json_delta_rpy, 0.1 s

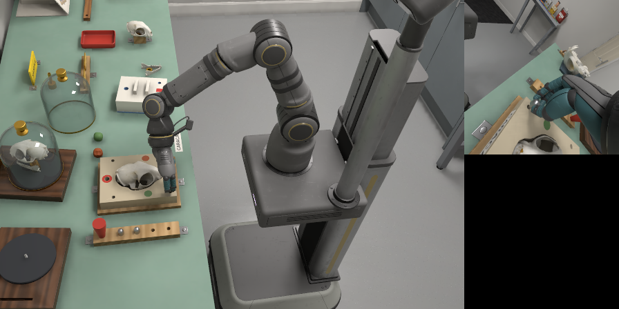R 413 93 73, 0 0 -100, 0 100 0, 6, tips 13 29 104, 21 51 106, 5 45 104. Base. Camera 456 855 1079, -17 -64 -75, -98 17 8

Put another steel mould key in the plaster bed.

{"arm": {"position": {"x": -0.2, "y": 0.5, "z": -4.1}, "grip": 0.00, "index": {"index_x": -0.4, "index_y": -1.0, "index_z": -0.7}, "middle": {"middle_x": 0.2, "middle_y": 0.0, "middle_z": 1.0}}}
